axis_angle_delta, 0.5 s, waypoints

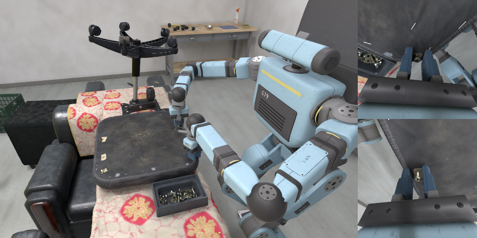R 522 -209 90, 0 0 -100, 100 -3 0, 22. L 511 48 84, 0 0 -100, -86 -51 0, 21. Camera 748 767 753, -19 -82 -54, -97 23 0

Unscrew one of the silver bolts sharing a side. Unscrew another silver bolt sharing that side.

right position: 0.0 0.0 0.0; rotation: 0.00 0.00 -1.00 66.7
left position: 0.0 0.0 0.1; rotation: -0.01 0.00 -1.00 66.3
